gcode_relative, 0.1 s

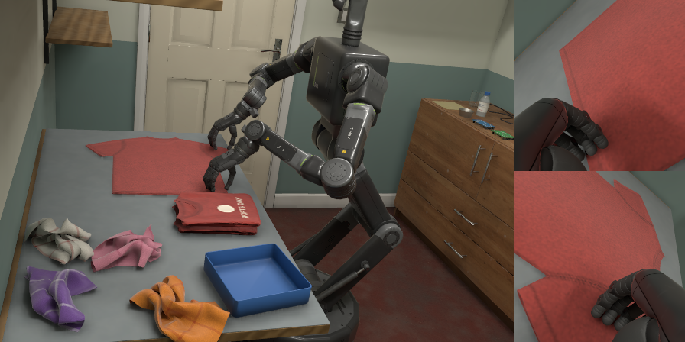R 356 -173 23, 0 0 -100, 100 -1 0, 38, tips 15 21 124, 21 73 125, 4 73 125, -12 74 122, -27 76 109. L 428 171 23, 0 0 -100, -100 1 0, 34, tips 15 -22 124, 21 -71 125, 4 -72 125, -12 -72 122, -28 -74 109. Base. Camera 777 1721 784, -26 -88 -40, -96 23 13

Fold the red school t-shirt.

T1 G91 G1 X-0.1 Y0.8 Z-0.6 A0.0 B0.0 C0.0 S37.8
T2 G91 G1 X-0.8 Y0.1 Z-0.4 A0.0 B0.0 C0.0 S33.8
